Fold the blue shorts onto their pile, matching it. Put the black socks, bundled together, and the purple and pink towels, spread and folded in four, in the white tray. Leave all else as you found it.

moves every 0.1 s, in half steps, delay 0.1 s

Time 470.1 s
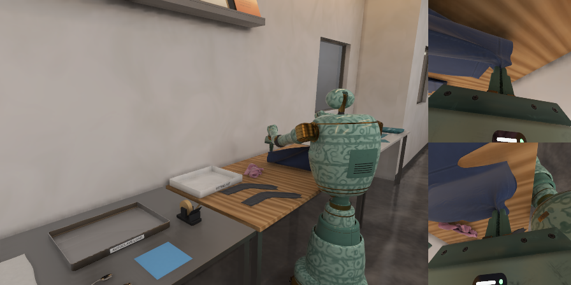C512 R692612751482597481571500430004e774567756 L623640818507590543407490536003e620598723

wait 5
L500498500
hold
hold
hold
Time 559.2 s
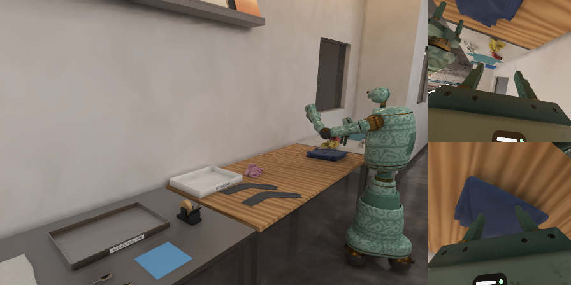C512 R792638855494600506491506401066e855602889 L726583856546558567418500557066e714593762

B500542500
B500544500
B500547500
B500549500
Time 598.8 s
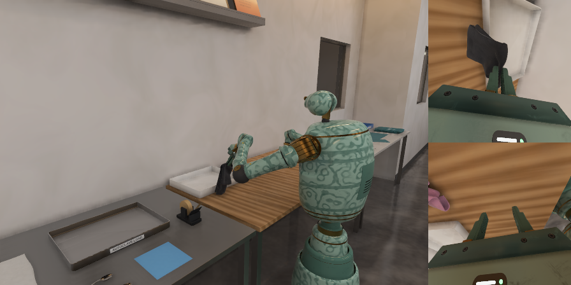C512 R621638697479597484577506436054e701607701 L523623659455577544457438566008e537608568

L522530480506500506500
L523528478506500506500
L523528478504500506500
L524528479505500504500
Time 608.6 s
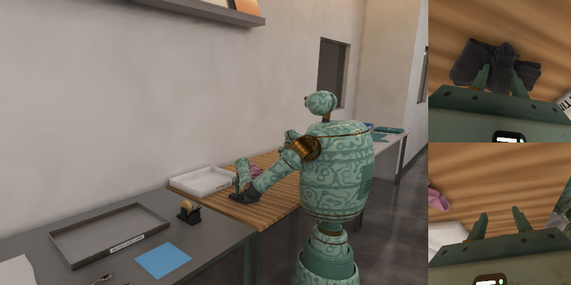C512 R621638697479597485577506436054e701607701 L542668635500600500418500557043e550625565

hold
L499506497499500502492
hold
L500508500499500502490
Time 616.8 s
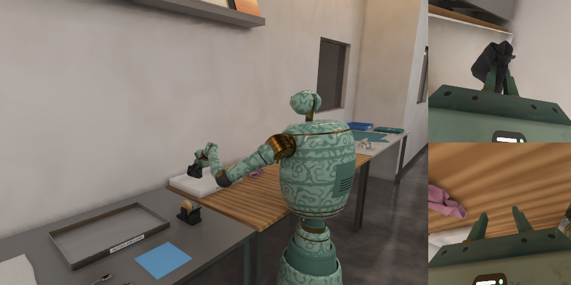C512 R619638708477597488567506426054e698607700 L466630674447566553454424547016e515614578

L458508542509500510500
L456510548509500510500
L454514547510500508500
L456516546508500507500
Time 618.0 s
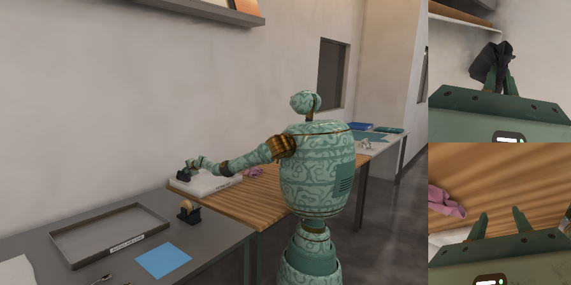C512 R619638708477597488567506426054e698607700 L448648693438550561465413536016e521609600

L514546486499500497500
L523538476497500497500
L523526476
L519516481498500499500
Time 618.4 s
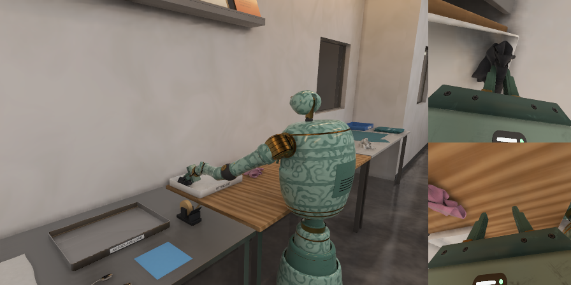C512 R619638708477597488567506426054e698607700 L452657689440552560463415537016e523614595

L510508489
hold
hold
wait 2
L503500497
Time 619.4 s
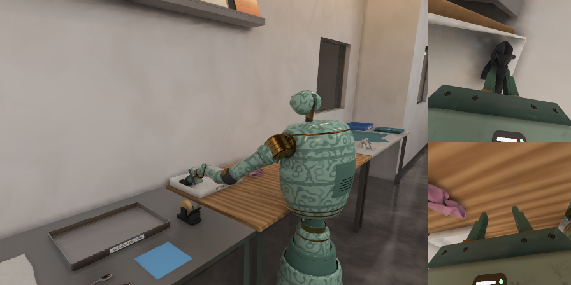C512 R619638708477597488567506426054e698607700 L455659686440554560462416538016e523617591

L510502491
L508502490
L507502492501498498500
L509502493
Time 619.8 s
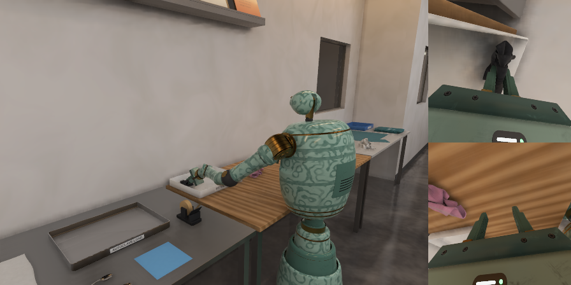C512 R619638708477597488567506426054e698607700 L456659684441555559461417538016e523619589

L509504493498500499500
L507504492
L507504492498500499500
L509502493
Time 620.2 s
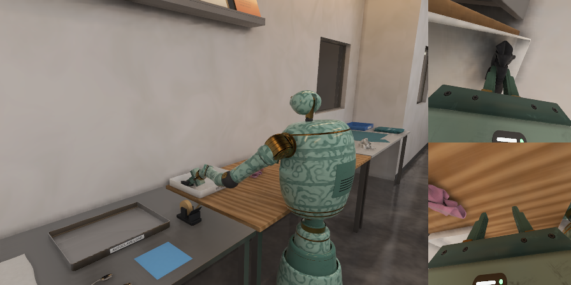C512 R619638708477597488567506426054e698607700 L458660683441556558460417540016e523620587

L509502493501500498500
L507502492
L504500495500500500500
hold
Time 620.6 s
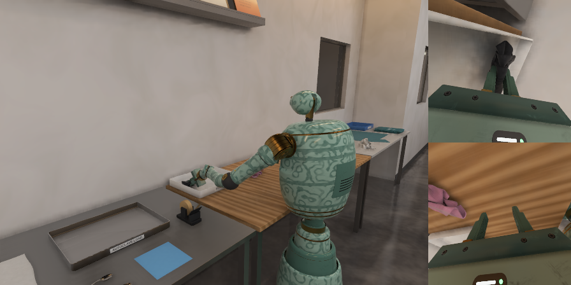C512 R619638708477597488567506426054e698607700 L460661681442557558459418540016e524621585

hold
L500500500500500500510
L501500498500500500519
hold
L503500499498500499505
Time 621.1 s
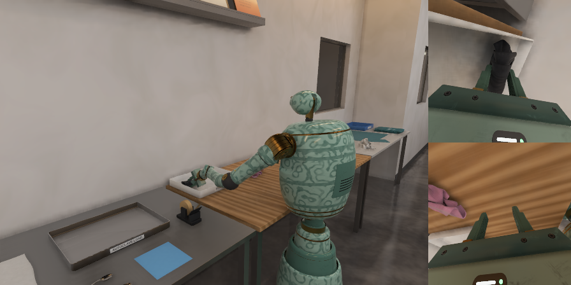C512 R619638708477597488567506426054e698607700 L460661681442557558459418540035e524621585

hold
L503498499500502500500
hold
hold
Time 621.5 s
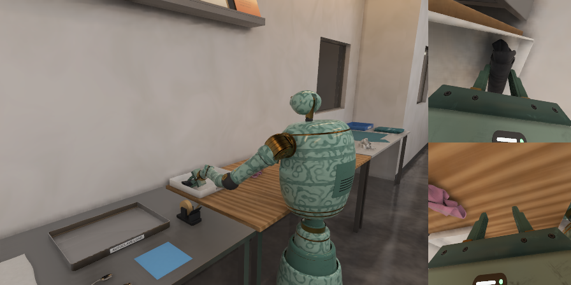C512 R619638708477597488567506426054e698607700 L460661681442558558459418541040e523621585

hold
hold
L510496491
L517492481500498500503
L525486471
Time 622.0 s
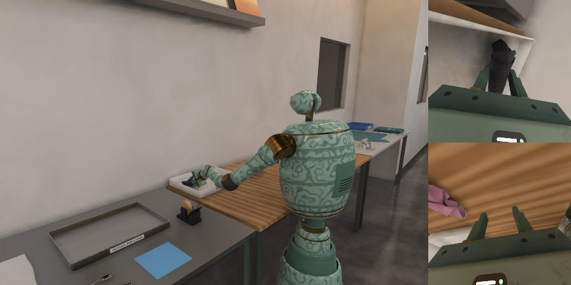C512 R619638708477597488567506426054e698607700 L462661679442558557459418541042e524622582

L531478466
L532470469497500497500
L530464470494500494500
L526460475493498491500
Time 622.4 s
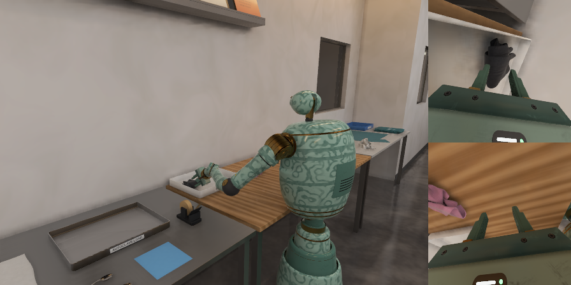C512 R619638708477597488567506426054e698607700 L469654672443560556457420542043e523624573

L523462478491496488503
L517462481497490484500
L517462483501482479500
L518464485502478477500
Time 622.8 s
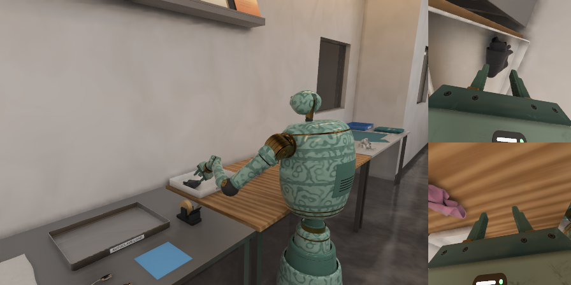C512 R619638708477597488567506426054e698607700 L473646668447568550444427540046e523624572

L519466490502478477504
L520466492502478477500
L520468492502480477500
L520468492502480477500
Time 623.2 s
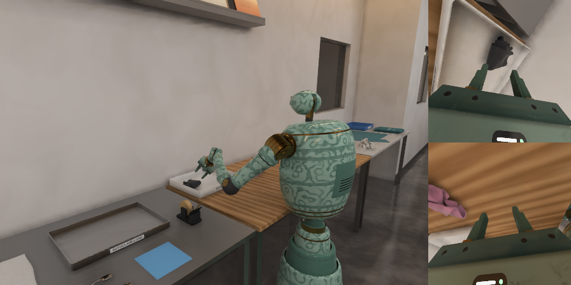C512 R619638708477597488567506426054e698607700 L478639666452576543427438528050e524624578

L519468494502478477503
L520468498501478479500
L519470500501480479500
L518472502502480477500
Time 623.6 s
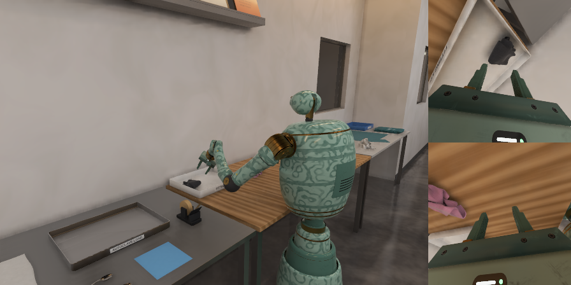C512 R619638708477597488567506426054e698607700 L482632665459583537414451514053e526623586

L518474504502480477500
L513480505502484484500
L509488505500488489503
hold
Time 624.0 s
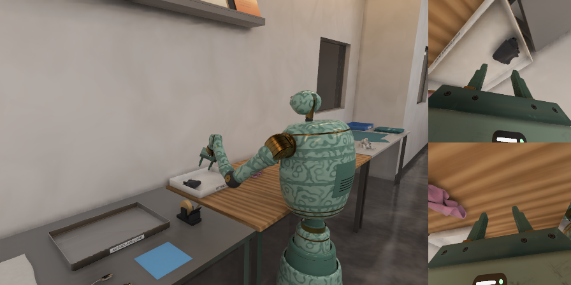C512 R619638708477597488567506426054e698607700 L485628666466588533407463503056e528621594

hold
L501498498
hold
hold
hold
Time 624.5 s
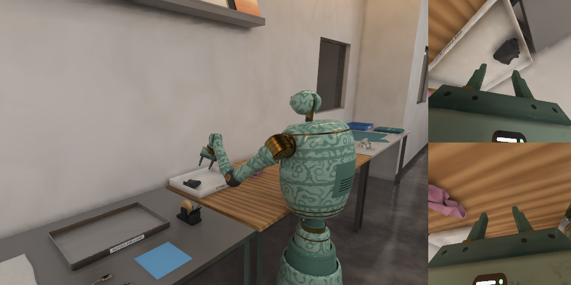C512 R619638708477597488567506426054e698607700 L485628666466588532407464502056e528621594

R496488499500504500500 L506490496501494496500
R492478499497508501500 L514480490501488492500
R485466499497512503500 L524470485500482489500
R480458502497516503500 L531464483500476487500e528498540
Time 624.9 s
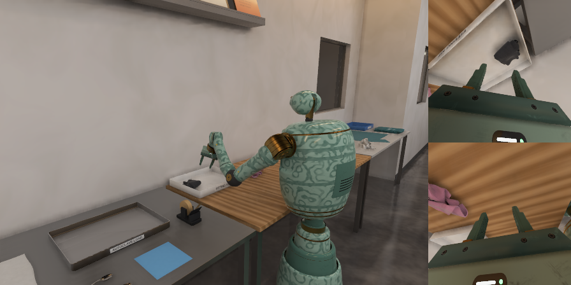C512 R617633708476596488562506422054e697604702 L488624664469590530405469494056e531621598

R478454501495516502500 L531458483501474485500e485480507
R479454499495516502500 L531458483501474485500e424452458
R477454498497516503500 L531462479501474485500e401428438
R479452499496518505500 L534464476499474485500
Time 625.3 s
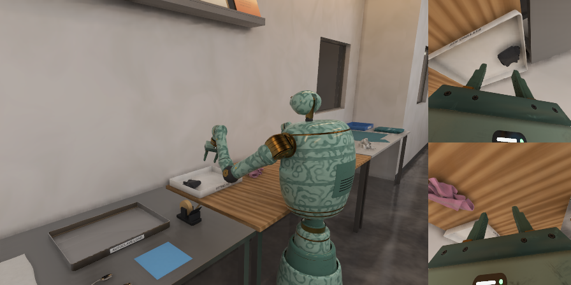C512 R612623708472595488552504414054e693599706 L495615661472593525406478475056e520612593

R480452502494518504500 L536462477498474482500
R480454502495516502500 L536462477498474480500e442412460
R478454501497516503500 L534462476500474483500e454414467
R479454499496518505500 L531462477500476483500e466420471
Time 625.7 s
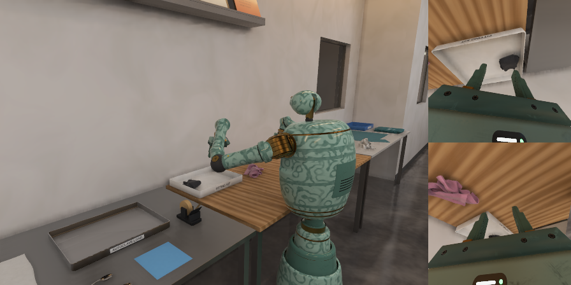C512 R607613708468594489540503408054e689593709 L503607656478596520411489457056e507593585

R479452499494518504500 L535460478500474483500e473422475
R481456500495516502500 L534462480500474483500e480430478
R485466501497512503500 L525470483500480487500e487446483
R489476500499508502500 L517478487501486490500e493462489
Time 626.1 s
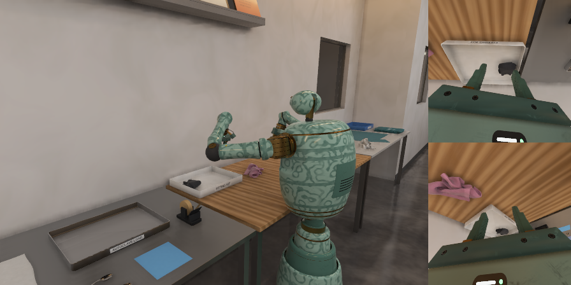C512 R603604708464593490528500404054e685588711 L509599652485597517419498441056e502578580

R494488498 L511488493
hold
L501500498498500499500
hold
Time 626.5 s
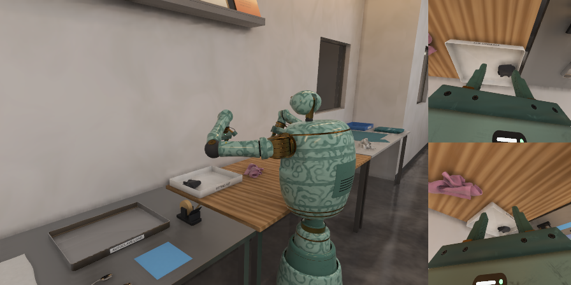C512 R602602708464593490527500404054e684587711 L510597651487598517421500439056e502576579

hold
B499500500
B492501503
B480502508
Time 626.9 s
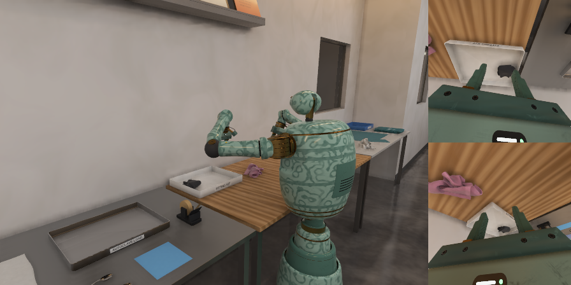C512 R602603708464593490527500404054e685587710 L511598651487598516421500439056e502576578

B466503514
B455504518
B447505522
B443505523
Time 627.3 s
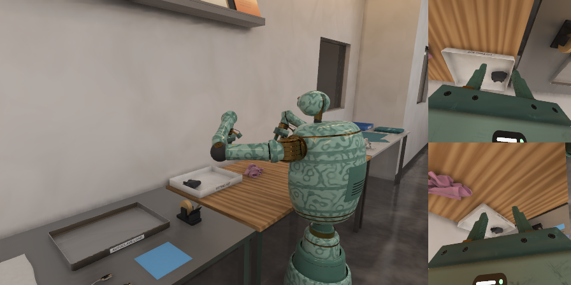C512 R606602689465593488532500405054e688587697 L518597627486598516424500435056e513575555

R501498498 B443505523
B447505521
B454505519
B465504514
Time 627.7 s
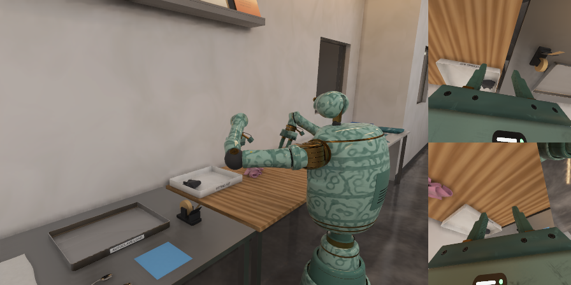C512 R612602667466593486538500408054e693587680 L528597599485598515429500430056e528576527

B478502509
hold
B499501500
B501504499
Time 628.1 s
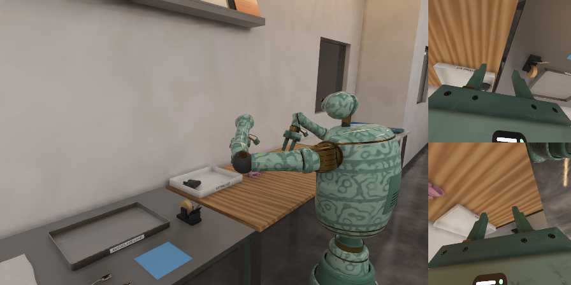C512 R614602662466593485540500408054e695587676 L531597593485598515430500429056e532576520

B501508500
B500511500
B500513500
B500516500
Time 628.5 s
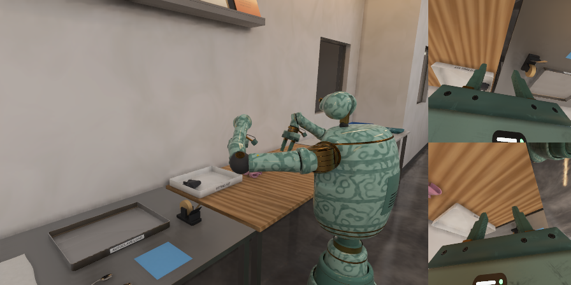C512 R611602659466593485540500408054e692587673 L528597590485598515430500429056e529576517

B500519500
B500522500
B501525500
B501528500
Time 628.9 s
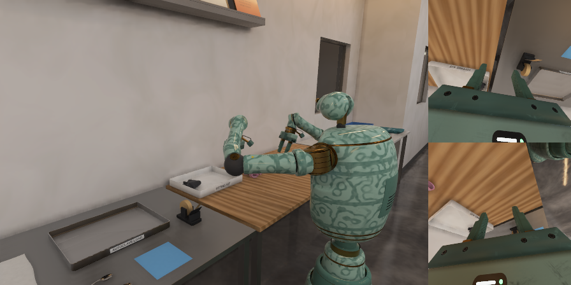C512 R604602652466593485540500408054e685587666 L521597583485598515430500429056e522576511

B500530500
B500532500
B501535500
B501537500
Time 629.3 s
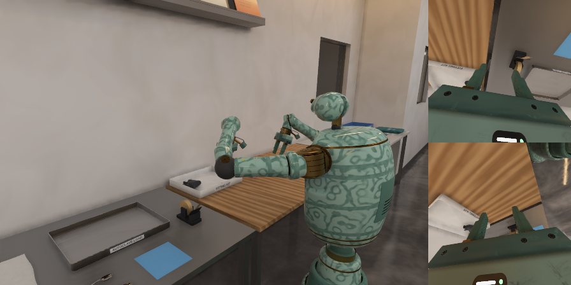C512 R594602642466593485540500408054e674587656 L511597573485598515430500429056e512576501

B501540500
B500543500
R501498498 B500545500
B501546500
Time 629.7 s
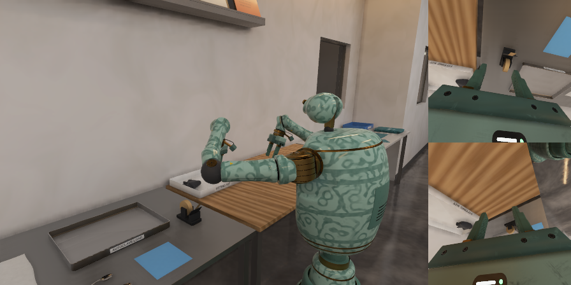C512 R580602629466593485540500408054e661587643 L497597560485598515430500429056e499576487

B501549500
B501550500
B501553500
B501553500
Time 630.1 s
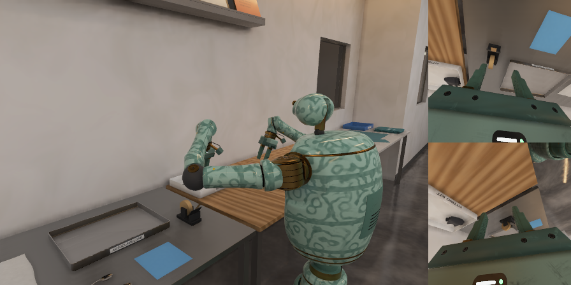C512 R564602613466593485540500408054e645587627 L481597544485598515430500429056e482576472

B501556499
B501557499
B501559500
B501560500
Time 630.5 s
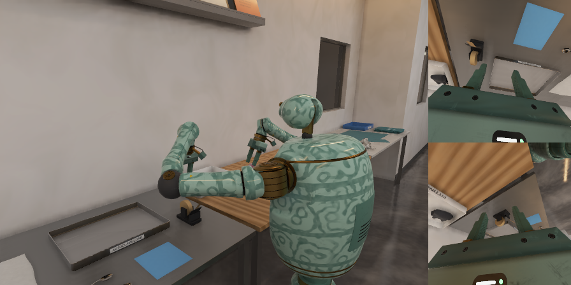C512 R546602595466593485540500408054e627587609 L463597526485598515430500429056e464576454

B501561500
B500561500
B501563500
B501564500
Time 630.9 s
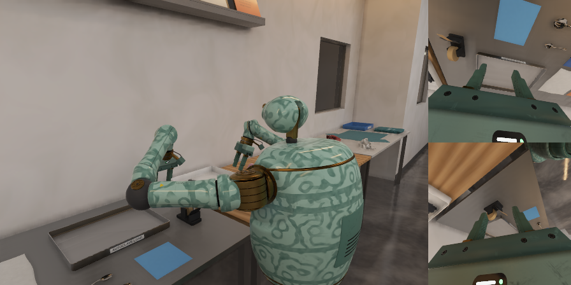C512 R527602576466593485540500408054e607587590 L443597507485598515430500429056e444576434

B501564500
B501565500
B501565500
B501566500
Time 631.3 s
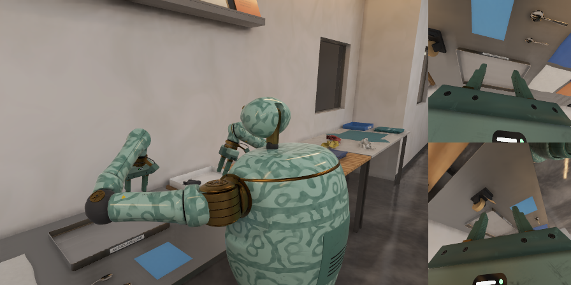C512 R506602556466593485540500408054e587587570 L423597487485598515430500429056e424576414

B501566499
B501565499
B501565500
B501565500
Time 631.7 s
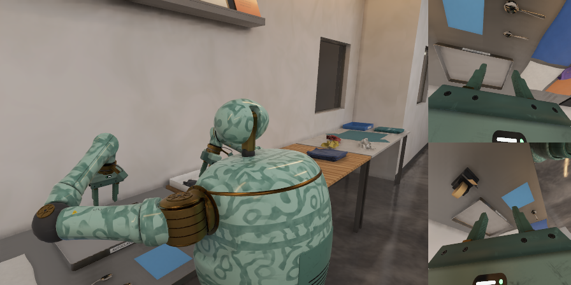C512 R485602535466593486540500408054e566587549 L402597467485598515430500429056e403576394

B501565500
B501563500
B501563500
B501562500
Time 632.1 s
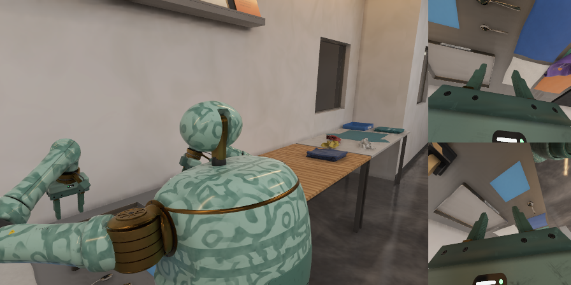C512 R465602515466593485539500408054e546587529 L381597446485598515430500429056e382576374

B501561500
B501560500
B501559500
B501558500
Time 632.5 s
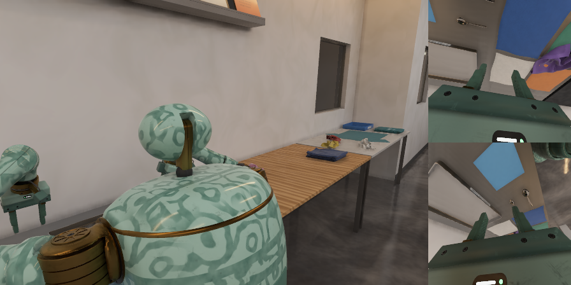C512 R445602496466593486540500408054e526587510 L362597427485598515430500429056e363576355

B501556499
B501555499
B501553500
B500551500
